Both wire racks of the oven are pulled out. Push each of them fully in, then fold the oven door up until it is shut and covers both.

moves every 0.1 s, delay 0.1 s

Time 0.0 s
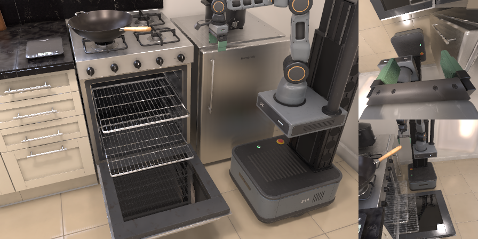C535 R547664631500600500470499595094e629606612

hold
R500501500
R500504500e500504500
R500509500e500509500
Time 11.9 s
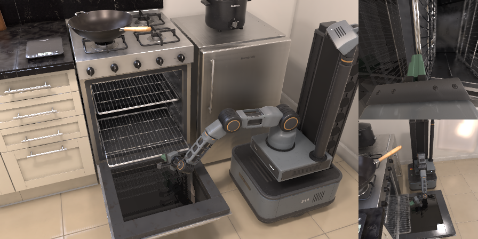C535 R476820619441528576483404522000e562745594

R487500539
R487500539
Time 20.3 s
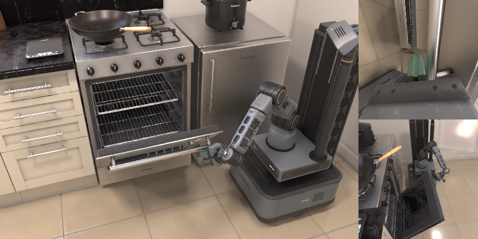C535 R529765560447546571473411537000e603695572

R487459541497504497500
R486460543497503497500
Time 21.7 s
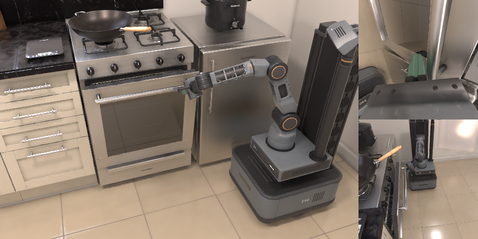C535 R508722628459565564465424555000e612681606

R490492532
R493496522499500499500
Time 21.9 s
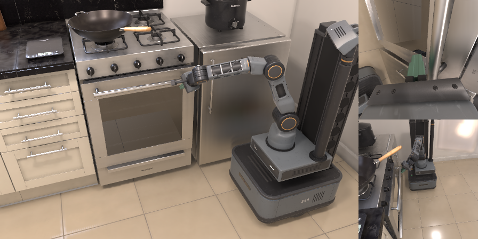C535 R505720639460567563464426556000e609682609

R494498515498500499500
R495498513
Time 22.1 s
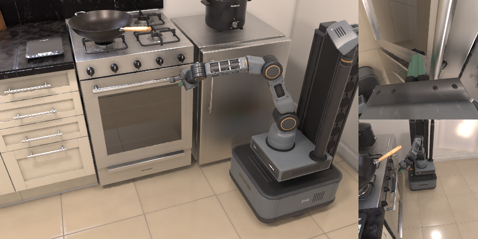C535 R504720641460568562463426557000e608682609

R497499508
R499499505
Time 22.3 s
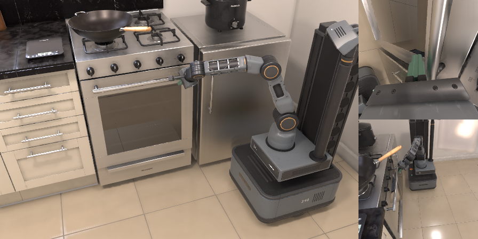C535 R503719643461569561463427558000e607682610

hold
R499499503
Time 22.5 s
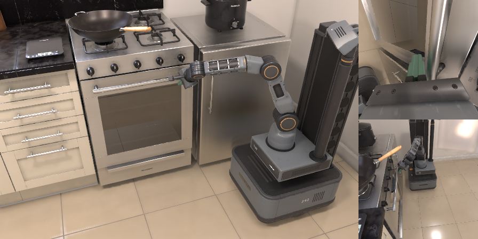C535 R503719643461568561463427558000e607682610

R499499502500499500540
R502499494500499500540
R506499484500500500540
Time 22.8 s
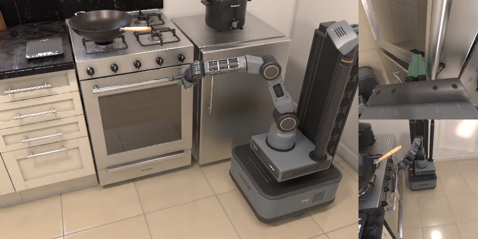C535 R503719642460568561463427558001e608682610

R511498469500500500540
R513497459500499499540
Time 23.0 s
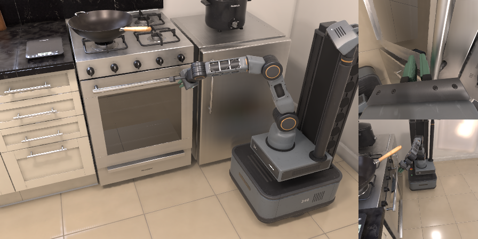C535 R505719639460568561464427558015e608682610

R514496456500499499540
R515495456500500500540
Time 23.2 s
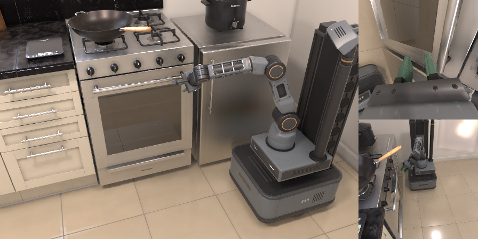C535 R508718629460569561463427557033e611681607

R515494456500500500540
R515492457500500500540
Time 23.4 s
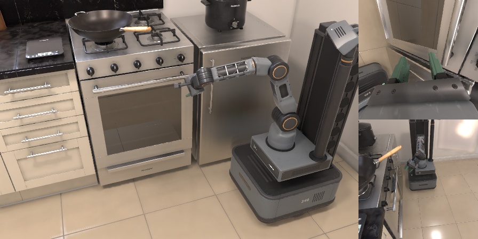C535 R512717617460568561463427557056e614680604

R514492458500500500538
R513492460
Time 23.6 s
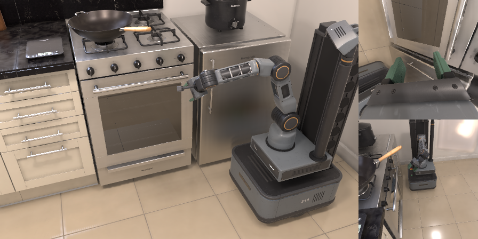C535 R514715610460568561463427557069e615680603

R511494468
R508496477
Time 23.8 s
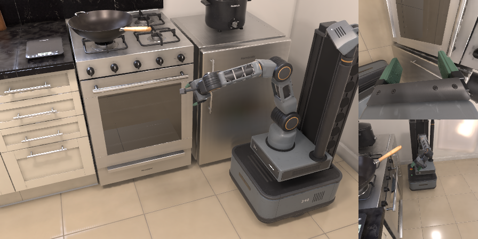C535 R517713600460568561463427557092e616680600

R504498488
hold
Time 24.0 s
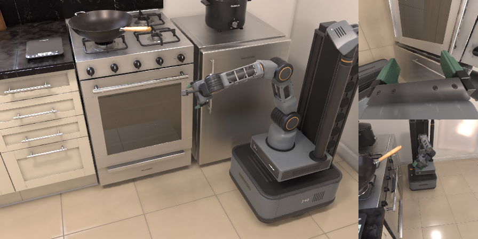C535 R518713597460568561463427557094e616680600

hold
hold
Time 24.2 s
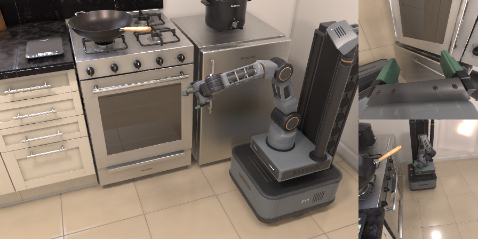C535 R518713597460568561463427557094e616680600

hold
hold
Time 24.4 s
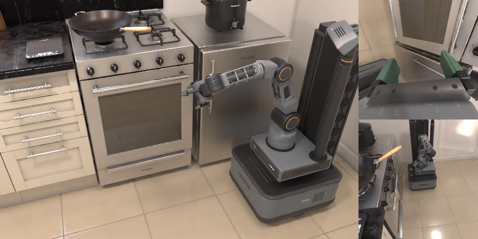C535 R518713597460568561463427557094e616680600

hold
hold
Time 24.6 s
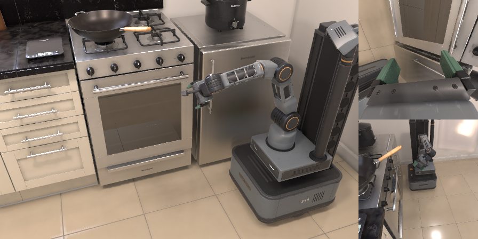C535 R518713597460568561463427557094e616680600

hold
hold
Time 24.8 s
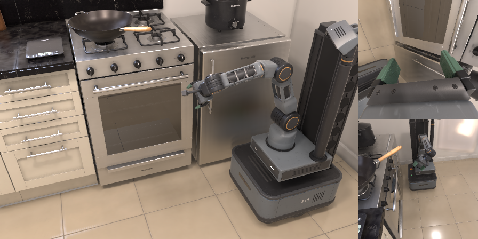C535 R518713597460568561463427557094e616680600

done
